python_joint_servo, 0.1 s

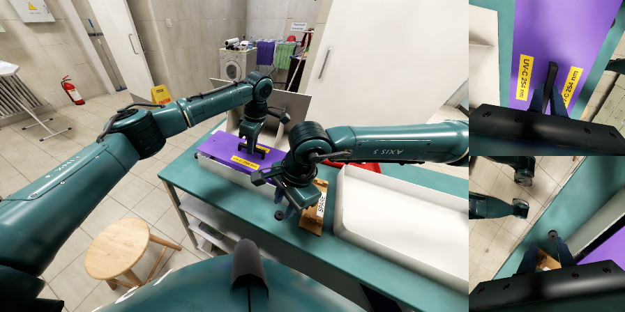R joints 96 39 -97 126 -88 84 -30, 338 -109 92, -1 0 -100, 89 45 0, 35. L joints 86 1 -78 60 80 -98 122, 534 -27 122, 1 1 -100, -90 44 0, 14. Torso joints 392. Base. Camera 113 5 466, 74 5 -67, 6 -100 0
right.servo_j([1.668, 0.674, -1.697, 2.201, -1.542, 1.472, -0.521])
right.gripper.move(0.035)
left.servo_j([1.503, 0.016, -1.361, 1.052, 1.398, -1.719, 2.130])
left.gripper.move(0.014)
torso.move(0.392)
base.move(0.000, 0.000, 0.000)

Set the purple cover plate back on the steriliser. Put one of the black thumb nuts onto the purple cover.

right.servo_j([1.666, 0.673, -1.699, 2.202, -1.546, 1.470, -0.519])
left.servo_j([1.501, 0.025, -1.379, 1.063, 1.411, -1.696, 2.134])
left.gripper.move(0.000)
torso.move(0.393)
